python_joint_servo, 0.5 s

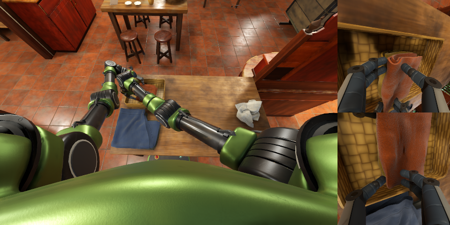R joints -46 48 40 11 -72 136, 544 236 868, 5 -35 -93, -5 -94 35, 30, tips 0 -25 145, 12 22 147, -12 22 146. L joints 16 46 34 64 -103 73, 676 230 869, -2 -47 -88, -3 -88 47, 30, tips 0 24 145, 12 -23 147, -12 -23 146. Torso joints 628. Base. Head 0 66. Camera 95 3 1610, 41 0 -91, 0 -100 0
right.servo_j([-0.808, 0.844, 0.706, 0.189, -1.257, 2.367])
right.gripper.move(0.030)
right.move_thumb(0.000, -0.025, 0.145)
right.move_index(0.012, 0.022, 0.147)
right.move_middle(-0.012, 0.022, 0.146)
left.servo_j([0.283, 0.800, 0.585, 1.123, -1.790, 1.273])
left.gripper.move(0.030)
left.move_thumb(0.000, 0.024, 0.145)
left.move_index(0.012, -0.023, 0.147)
left.move_middle(-0.012, -0.023, 0.146)
torso.move(0.628)
base.move(0.000, 0.000, 0.000)
head.move(0.000, 1.149)

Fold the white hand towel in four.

right.servo_j([-0.817, 0.836, 0.736, 0.198, -1.254, 2.377])
right.gripper.move(0.043)
right.move_thumb(0.000, -0.030, 0.146)
right.move_index(0.012, 0.029, 0.147)
right.move_middle(-0.012, 0.030, 0.146)
left.servo_j([0.294, 0.813, 0.576, 1.113, -1.799, 1.272])
left.gripper.move(0.043)
left.move_thumb(0.000, 0.030, 0.145)
left.move_index(0.012, -0.029, 0.147)
left.move_middle(-0.012, -0.029, 0.147)
head.move(0.002, 1.149)
